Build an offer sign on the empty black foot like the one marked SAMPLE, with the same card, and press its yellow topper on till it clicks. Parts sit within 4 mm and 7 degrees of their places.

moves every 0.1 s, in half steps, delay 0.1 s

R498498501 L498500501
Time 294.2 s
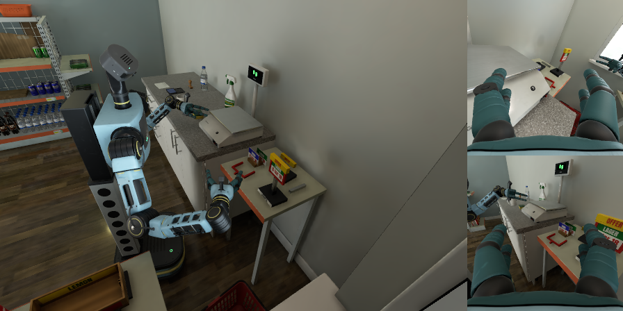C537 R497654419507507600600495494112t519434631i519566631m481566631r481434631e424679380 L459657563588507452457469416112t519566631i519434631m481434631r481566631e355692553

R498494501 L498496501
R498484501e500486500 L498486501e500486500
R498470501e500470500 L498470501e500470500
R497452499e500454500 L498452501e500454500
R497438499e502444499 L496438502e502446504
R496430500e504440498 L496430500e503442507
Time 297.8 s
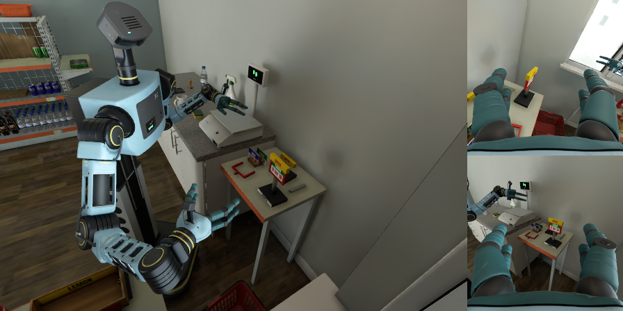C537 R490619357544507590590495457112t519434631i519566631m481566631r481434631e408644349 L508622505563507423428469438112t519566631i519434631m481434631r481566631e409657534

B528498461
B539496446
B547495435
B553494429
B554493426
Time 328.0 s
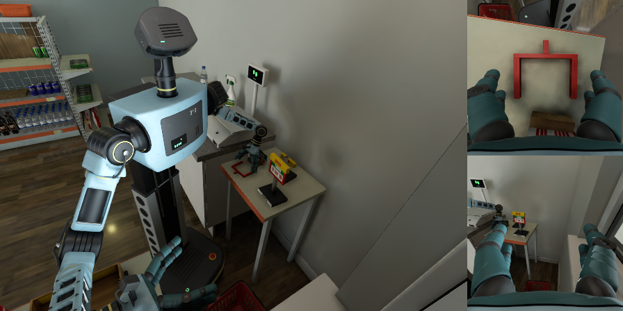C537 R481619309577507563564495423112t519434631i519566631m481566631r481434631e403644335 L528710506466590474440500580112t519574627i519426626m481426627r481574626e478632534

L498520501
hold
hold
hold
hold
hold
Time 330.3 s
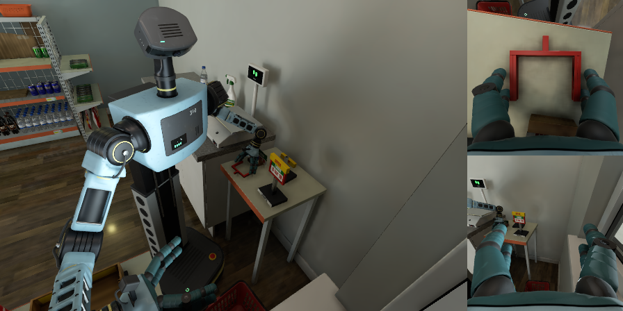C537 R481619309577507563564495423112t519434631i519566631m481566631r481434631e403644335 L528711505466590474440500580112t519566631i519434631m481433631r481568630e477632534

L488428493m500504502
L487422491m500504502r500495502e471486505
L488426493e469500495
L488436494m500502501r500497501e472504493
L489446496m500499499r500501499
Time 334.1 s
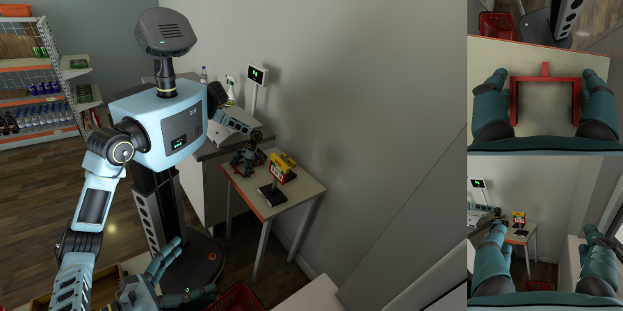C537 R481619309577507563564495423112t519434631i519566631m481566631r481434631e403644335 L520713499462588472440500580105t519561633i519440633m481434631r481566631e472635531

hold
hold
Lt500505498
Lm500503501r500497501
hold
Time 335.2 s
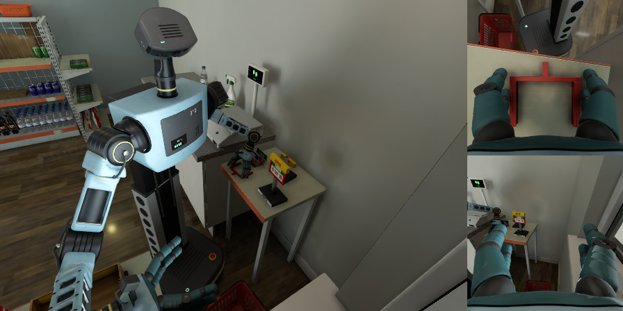C537 R481619309577507563564495423112t519434631i519566631m481566631r481434631e403644335 L516713496463588472440500580112t519565631i519435631m481433630r481567630e468634530

L488500493m500506502r500494502
hold
hold
Lm500507502
Lt500507497i500493497m500500499r500501500
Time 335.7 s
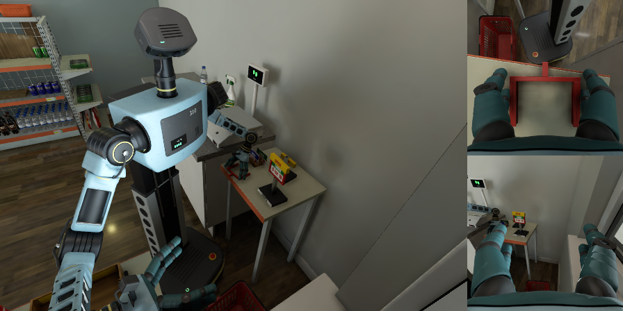C537 R481619309577507563564495423112t519434631i519566631m481566631r481434631e403644335 L513713494462588472440500580112t519565631i519435631m481433630r481567630e466634530

L501500502495500504500m500499499r500502499
L504498503492500511500i500494497m500498499r500503499
L504498505485500520500m500497499r500502498
L506498504480500527500t500501499m500496499r500503498
L507498505475500532500
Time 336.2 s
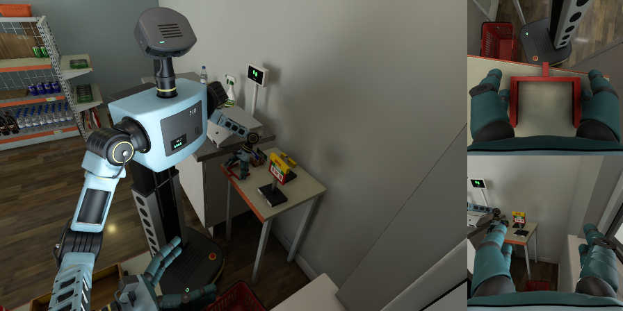C537 R481619309577507563564495423112t519434631i519566631m481566631r481434631e403644335 L513712494455583466440500580112t519572628i519428628m481430629r481570629e470636530

L507500505474500534500m500498499
L507500505477500531500
L504502505481500525500
L504502505487500515500
hold
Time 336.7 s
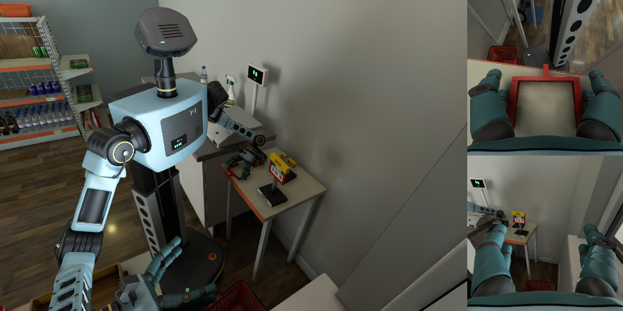C537 R481619309577507563564495423112t519434631i519566631m481566631r481434631e403644335 L514712495441568456440500580112t519572628i519428628m481428628r481571628e478639529

hold
L498500501
hold
Lr500501500
hold
hold
L498502501
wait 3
Lt500495503i500507503m500505503r500494503
hold
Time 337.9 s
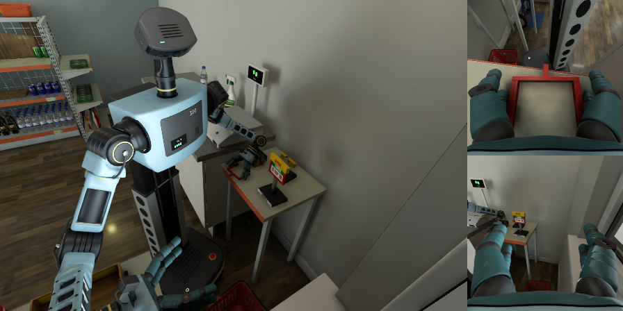C537 R481619309577507563564495423112t519434631i519566631m481566631r481434631e403644335 L514712495440566454440500580112t519572628i519428628m481428628r481573628e480640528

Lt500494503m500506503r500494503
Lt500494501i500504501m500508502r500493503
Li500504501
Lt500497500m500506502r500498501
Li500502500m500502502
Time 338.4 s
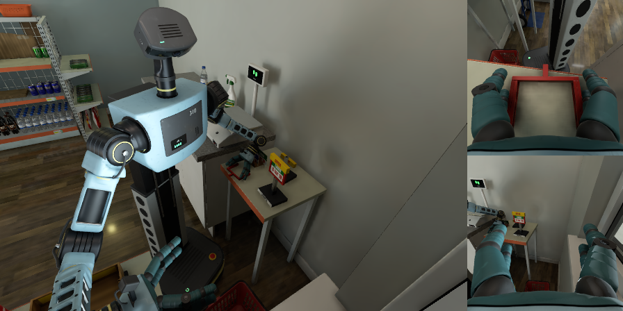C537 R481619309577507563564495423112t519434631i519566631m481566631r481434631e403644335 L514712495440566454440500580111t519563631i519436631m481431629r481571629e480640528

Lm500506502
Lt500493502i500509503m500515505r500489504
Lt500481503i500527504m500532506r500472507
Lt500471503i500544502m500549504r500454507
Lt500507499i500492498m500503501r500493502
Lt500517497i500478496m500502500r500493502
Lm500503500r500492502
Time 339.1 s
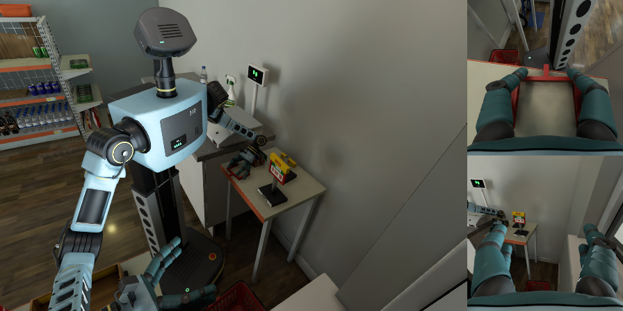C537 R481619309577507563564495423112t519434631i519566631m481566631r481434631e403644335 L514712495440566454440501580075t519549634i519458636m481435630r481568629e480640528

Lm500505501r500490502
L498502501m500506502r500489503
L498496501m500507503
L498488501m500508503r500488504
L500474500m500509503r500488504e498482514
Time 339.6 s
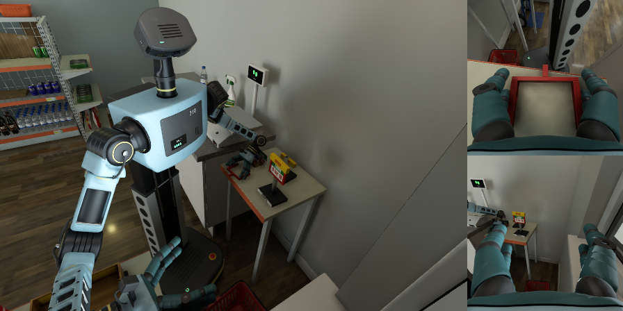C537 R481619309577507563564495423112t519434631i519566631m481566631r481434631e403644335 L514712495440566455440500580108t519562631i519438632m481433629r481567629e480640528

L498460501m500511504r500488504e500470524
L500454500m500512504r500487504e500468527
L498454501m500513504
L498464501m500514504r500487504
L498476501m500515505r500486504
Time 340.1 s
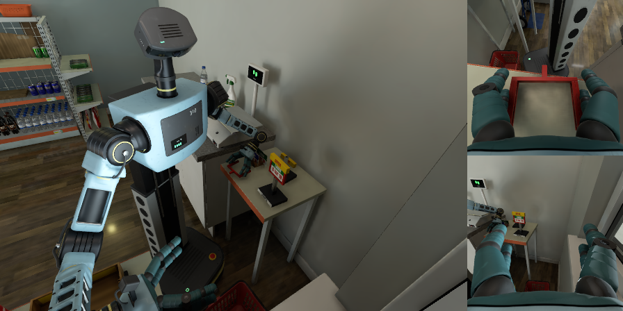C537 R481619309577507563564495423112t519434631i519566631m481566631r481434631e403644335 L514704495440566455440500580108t519562631i519438632m481432629r481565630e479634532

Lm500516505
Lm500517505r500485505
Lm500518505r500484505
Lm500518505
Lm500519505r500482505
hold
Lm500520505r500481505
Lm500521505r500480505
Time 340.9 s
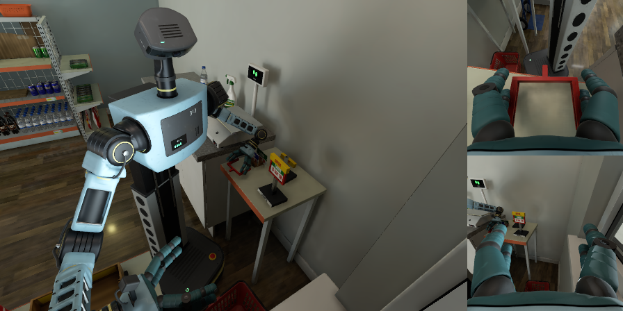C537 R481619309577507563564495423112t519434631i519566631m481566631r481434631e403644335 L514702495440566454440500580108t519562631i519438632m481434630r481566630e479634533

Lm500522505
Lr500479504
L507496497505500496500m500523505r500478504
L523494487514500487500m500524505
L538488482523502478500r500477505
L551484482530502470500m500525505r500477505
L560478487535502466500r500476505
L567472492536504465500m500526505
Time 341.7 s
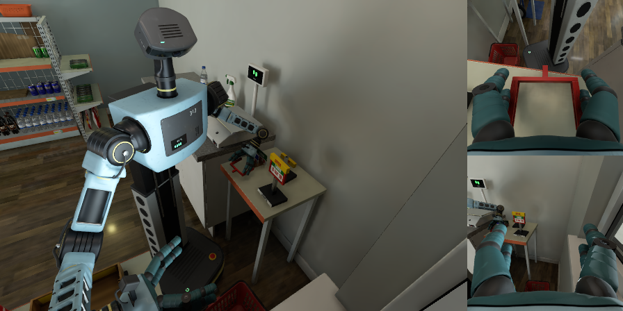C537 R481619309577507563564495423112t519434631i519566631m481566631r481434631e403644335 L520701492448577464440497580108t519562631i519438632m481434630r481566630e480633534

L572468499536504465500m500527505r500475505
L576462501536504465500r500474505
L580458506536504463500m500528505
L583452507533506462500r500473505
L584448509532506460500m500529505r500472505
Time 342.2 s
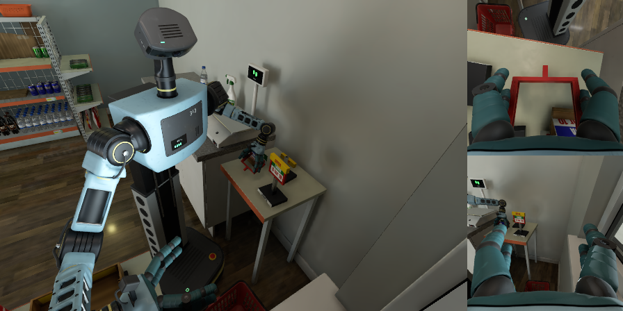C537 R481619309577507563564495423112t519434631i519566631m481566631r481434631e403644335 L535694493467594487441491580108t519562631i519438632m481435630r481566630e487630536

L585446510532506460500
L585444510531504459500m500530505r500471506
L584442509528504458500m500531505
L583440507526504457500r500470506
L580438506525504455500m500532505
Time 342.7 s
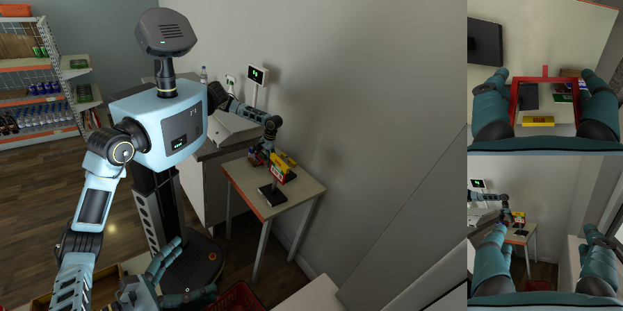C537 R481619309577507563564495423112t519434631i519566631m481566631r481434631e403644335 L553684495494599508442490581108t519562631i519438632m481435630r481566630e496626537

L579440502524504453500r500468505
L575442500524504453500m500533505
L571446495522504454500r500467505
L567448492522502454500m500534505
L559458489522502454500r500466505
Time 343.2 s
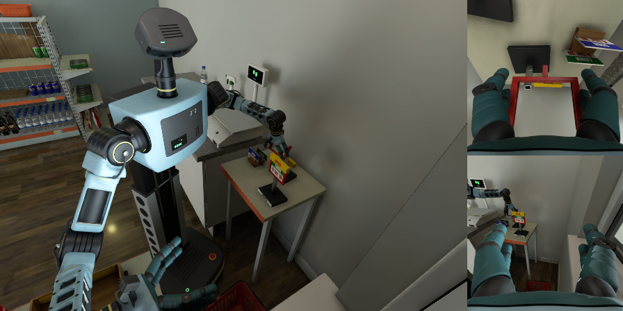C537 R481619309577507563564495423112t519434631i519566631m481566631r481434631e403644335 L568674495521595523441494581108t519562631i519438632m481435630r481565630e502623537

L551470487524500453500m500535505
L538490486522500458500r500465505
L523510489518502467500m500536505
L511520495510502480500r500464505
L502518499m500537504
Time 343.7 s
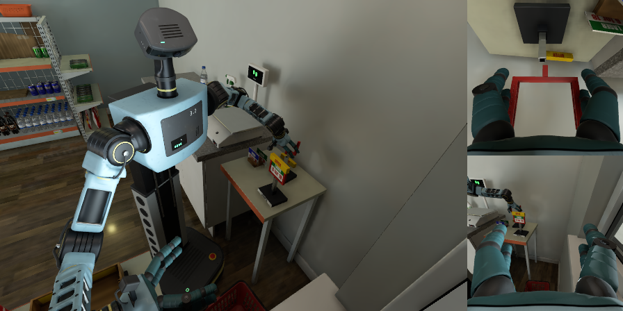C537 R481619309577507563564495423112t519434631i519566631m481566631r481434631e403644335 L578668493547580536441499580108t519562631i519438632m481435630r481565630e510618537

Lm500538504r500463504
Lr500462504
L498500501m500538504
Lm500539504r500461504
hold
Lm500540504r500460504
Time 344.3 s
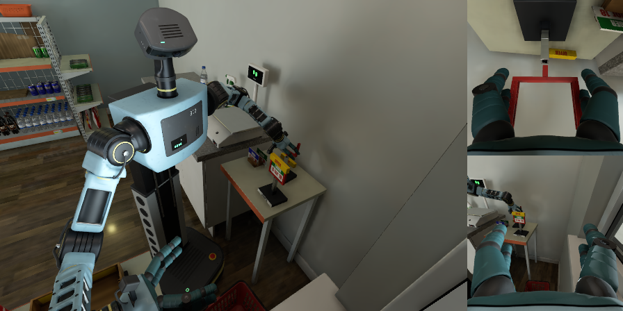C537 R481619309577507563564495423112t519434631i519566631m481566631r481434631e403644335 L579671493551578537441500581108t519562631i519438632m481435630r481565630e510617536

hold
Lm500541504r500459504
hold
Lm500542504r500458504
hold
Lm500543504r500457504
L498500501r500457503
L498506501501500497500
L500514500502500495500m500544503r500456503e508492498
L498522501
L498524501m500545503r500456503
L498528501m500546503r500455503
L498530501
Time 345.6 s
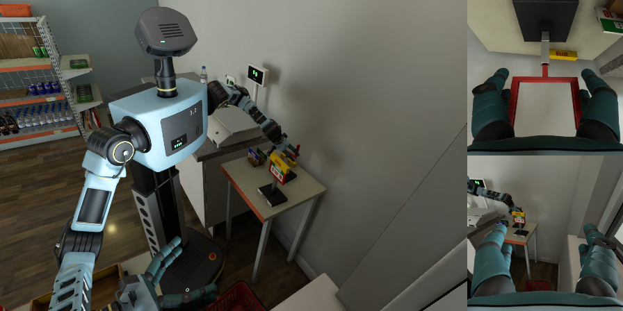C537 R481619309577507563564495423112t519434631i519566631m481566631r481434631e403644335 L579674493553576538441500581108t519562631i519438632m481435630r481565630e511617536

L498532501
L498530501m500547503r500454503
L498522501
hold
Lm500548503
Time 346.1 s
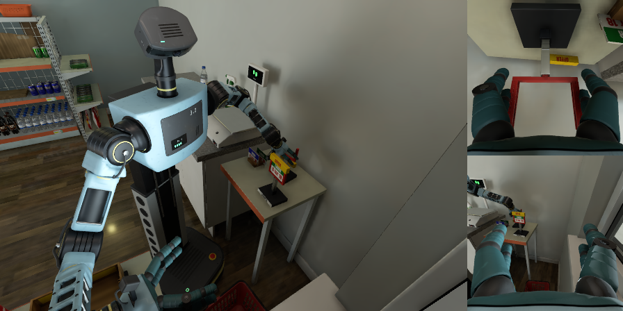C537 R481619309577507563564495423112t519434631i519566631m481566631r481434631e403644335 L579680493553576538441500581108t519562631i519438632m481435630r481565630e512618535

L498500501r500453503
hold
hold
Lt500512495i500488494m500534505r500466505
Lt500515493i500485493m500529505r500471505
Lm500526505r500474505
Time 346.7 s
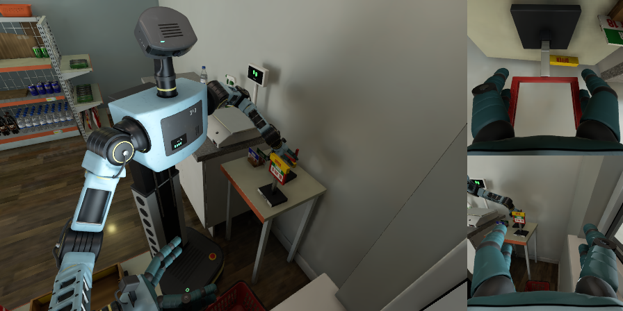C537 R481619309577507563564495423112t519434631i519566631m481566631r481434631e403644335 L579680493553576538441500581112t519568629i519433629m481435630r481565630e512618535

Lm500524505r500476505
Lt500502499m500521504r500479504
Li500499499m500519504r500481504
Lm500517504r500484504
Lm500514504r500486504
Lm500512503r500488503
Lm500510503r500491503
Lm500507502r500493502
Lm500505501r500495501
Lm500503501r500497501
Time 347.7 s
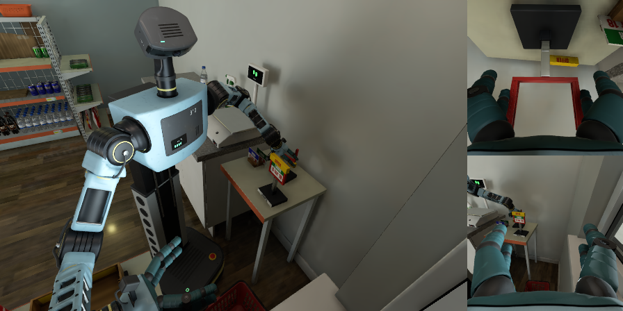C537 R481619309577507563564495423112t519434631i519566631m481566631r481434631e403644335 L579680493553576538441500581112t519577624i519423624m481434629r481567629e512618535

Lm500501500r500499500
Lm500499500r500501500
Lm500497499r500503499
Lm500496498r500504498
Lm500494497r500506497
Lm500493497r500507497
Lm500494497r500506497
hold
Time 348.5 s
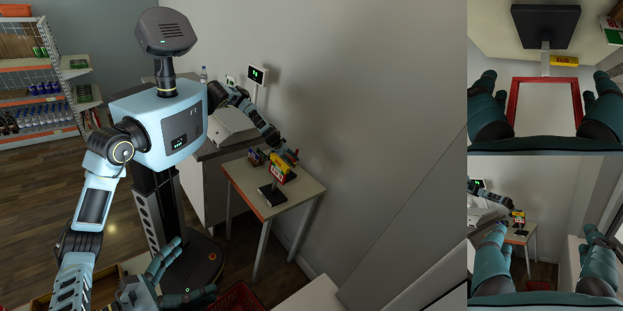C537 R481619309577507563564495423112t519434631i519566631m481566631r481434631e403644335 L579680493553576538441500581112t519577624i519423624m481427626r481573626e512618535

hold
L496476500t500488507i500511507m500511506r500489506
L495454498m500511507
L495428498499500498500t500488506i500512506m500510506r500489506
L496416500495500498500t500489502i500513503m500510503r500490503
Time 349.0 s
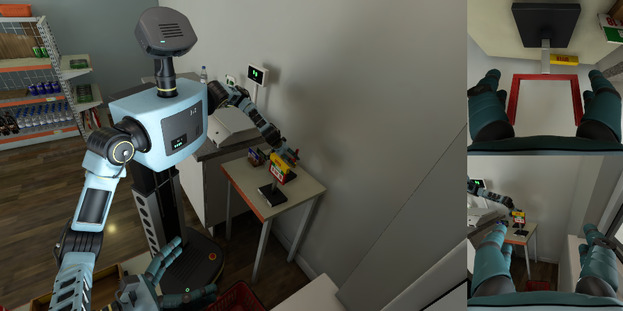C537 R481619309577507563564495423112t519434631i519566631m481566631r481434631e403644335 L579676493553576538441500581112t519567630i519431630m481432630r481568629e511617536

L499412507483492497500t500487500i500512501m500511501r500486501
L501414515471486499500t500489500i500512500m500512500r500487500
L502420523461480497500t500489500i500510500m500511500r500489500
L501430530454478497500t500488500i500510500m500511500r500489500
L497440535452478496500t500489500i500511500m500511500r500489500
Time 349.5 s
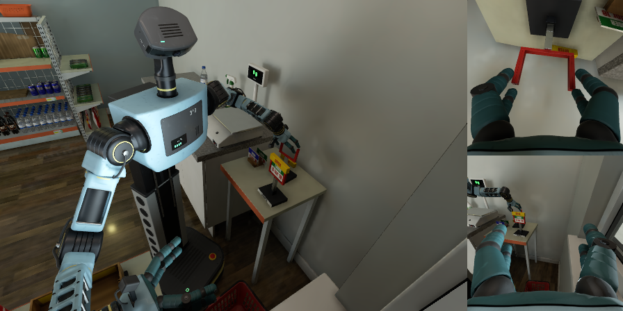C537 R481619309577507563564495423112t519434631i519566631m481566631r481434631e403644335 L579661493551580531437511577089t519552631i519447632m481446631r481553631e504621537

L492452539453478498500t500489500i500510500m500511500r500489500
L487462542451478499500t500489500i500510500m500511500r500489500
L484472545452478501500t500488500i500511500m500511500r500489500
L480482547453478503500t500488500i500511500m500511500r500489500
L479490548451478504500t500488500i500511500m500511500r500488500e449538476
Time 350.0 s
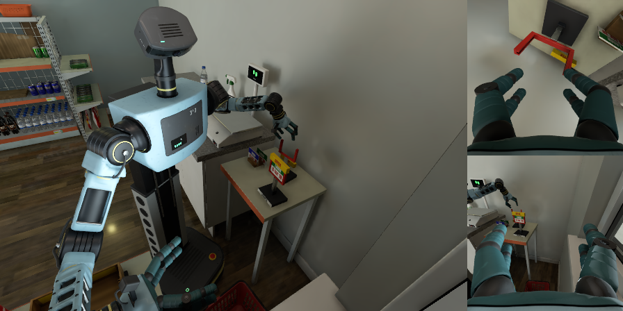C537 R481619309577507563564495423112t519434631i519566631m481566631r481434631e403644335 L577652501549587508426536557053t519532631i519463632m481463632r481536631e489633533

L475500550452478505500t500488500i500512500m500512500r500488500
L471508551452478507500t500494500i500513500m500512500r500487500
L468516553454478511500t500498499i500503499m500503499r500497499
L465524552453476513500t500487496i500519494m500519494r500481494
L462532551455476517500t500498500i500505500m500506500r500496500
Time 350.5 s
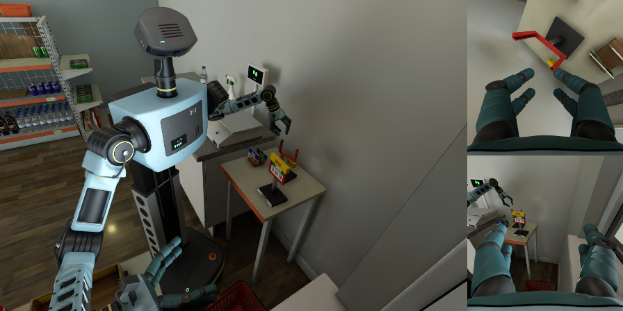C537 R481619309577507563564495423112t519434631i519566631m481566631r481434631e403644335 L572652510545588486417547531027t519520631i519476631m481476631r481522631e480639528

L460540550456474519500t500489496i500520493m500519493r500481493
L459546548459474522500t500505502i500497502m500498502r500504502
L459552544460474523500m500496502
L459558540463472524500i500492503
L460562537466470525500
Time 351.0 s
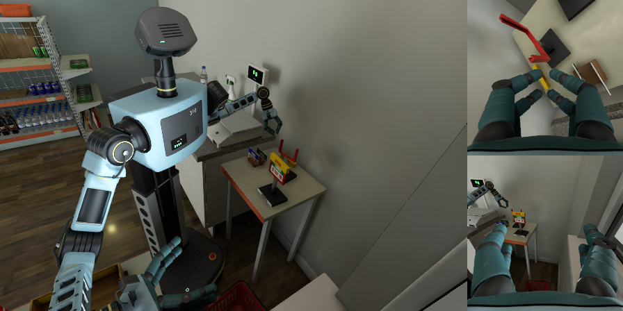C537 R481619309577507563564495423112t519434631i519566631m481566631r481434631e403644335 L564661519537587467408540503016t519517631i519484630m481485630r481515630e475643524

L461566530466468527500
L463568524466468527500
L467568518468466526500
L470570512468466526500
L476570505469464524500
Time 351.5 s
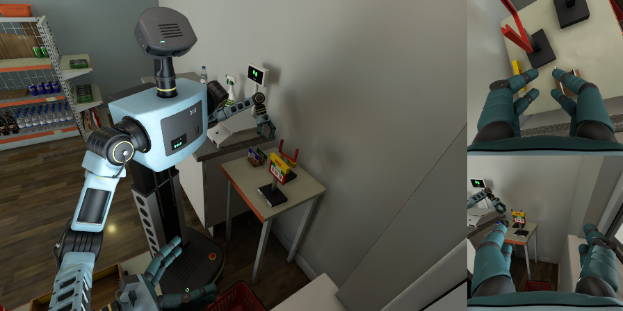C537 R481619309577507563564495423112t519434631i519566631m481566631r481434631e403644335 L557674524530583454405521475019t519518631i519482631m481482631r481518631e472646520

L481568498468466522500
L488564493473470517500
L495556489477478513500
L498538492486486507500
L500520496
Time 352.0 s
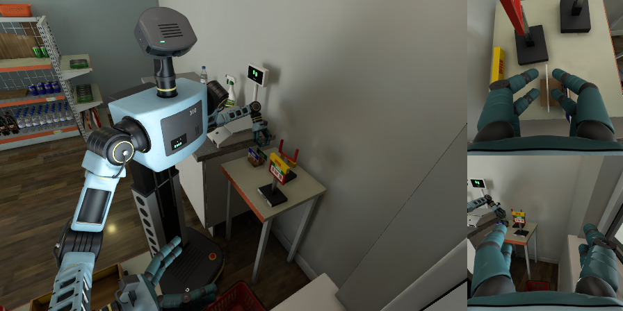C537 R481619309577507563564495423112t519434631i519566631m481566631r481434631e403644335 L554686523530577444411502454019t519518631i519482631m481482631r481518631e472649515

hold
L500502500
hold
hold
L501512497
L501522493500498500500
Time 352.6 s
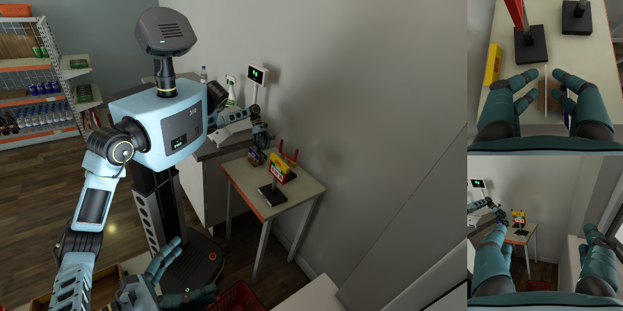C537 R481619309577507563564495423112t519434631i519566631m481566631r481434631e403644335 L554688523531576443412500452019t519518631i519482631m481482631r481518631e472650515

L502534490
L503536488
L502532490
L501524493
L501514497
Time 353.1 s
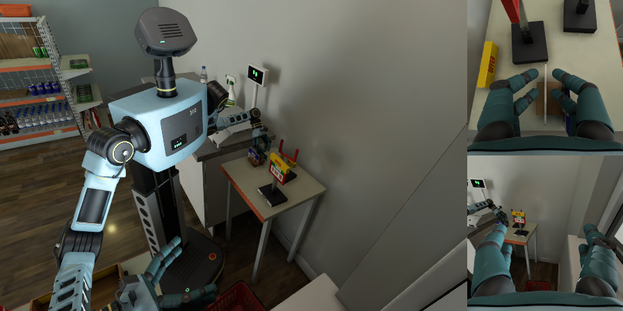C537 R481619309577507563564495423112t519434631i519566631m481566631r481434631e403644335 L555694521531576443413500452019t519518631i519482631m481482631r481518631e472651513

hold
hold
hold
Lt500509500i500491500m500508500r500492500
Lt500520500i500481501m500522491r500478491
Li500481500m500521490
